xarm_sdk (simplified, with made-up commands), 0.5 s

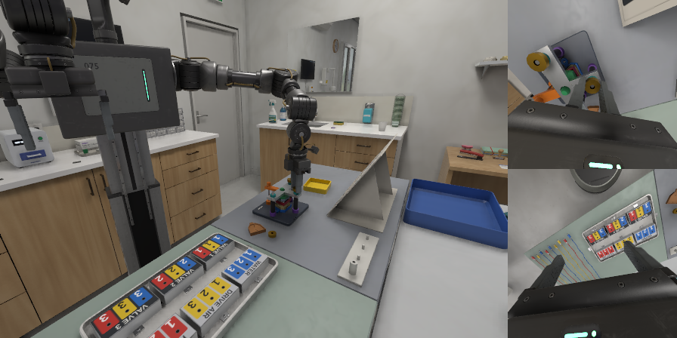R 459 -140 387, 0 0 -100, 0 100 0, 110. L 468 463 112, 0 0 -100, 95 -31 0, 25. Camera 1003 -117 465, -76 55 -33, 60 80 -3
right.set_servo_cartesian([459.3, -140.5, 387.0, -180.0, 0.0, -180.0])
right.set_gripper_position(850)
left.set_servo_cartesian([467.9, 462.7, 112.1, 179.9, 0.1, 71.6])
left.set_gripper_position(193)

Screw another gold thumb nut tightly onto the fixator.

right.set_servo_cartesian([459.5, -140.5, 386.8, -180.0, 0.0, -179.9])
left.set_servo_cartesian([468.1, 462.9, 112.0, 179.8, 0.1, 2.1])
left.set_gripper_position(0)
